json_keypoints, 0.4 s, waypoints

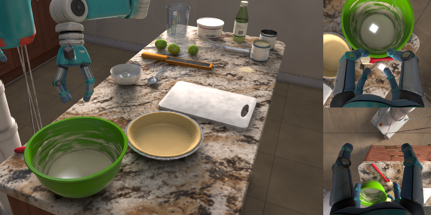R 352 43 231, 0 0 -100, 0 100 0, 126, tips 0 -73 123, 72 0 123, 0 72 123, -72 0 123. L 497 274 166, 41 -8 -91, 47 -83 29, 57, tips 0 37 123, 33 0 123, 0 -33 123, -33 0 123. Camera 1230 194 598, -77 33 -54, 38 93 3
{"right": {"points": [352.1, 43.2, 351.0, 351.9, -29.9, 231.0, 351.8, 116.2, 231.0], "thumb": [0.0, -72.5, 123.2], "index": [72.4, 0.0, 123.3], "middle": [0.0, 72.4, 123.3], "ring": [-72.4, 0.0, 123.3]}, "left": {"points": [447.3, 283.3, 274.3, 515.3, 241.9, 176.6, 478.8, 305.9, 154.4], "thumb": [0.0, 37.2, 123.5], "index": [33.2, 0.0, 123.5], "middle": [0.0, -33.2, 123.5], "ring": [-33.2, 0.0, 123.5]}}

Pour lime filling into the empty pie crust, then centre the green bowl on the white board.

{"right": {"points": [351.7, 43.1, 351.0, 351.7, -29.9, 231.0, 351.6, 116.2, 231.0]}, "left": {"points": [445.4, 280.2, 253.3, 512.2, 253.6, 154.4, 488.8, 290.5, 139.5], "thumb": [0.0, 19.5, 118.4], "index": [10.6, 0.0, 115.6], "middle": [0.0, -10.6, 115.6], "ring": [-10.6, 0.0, 115.6]}}
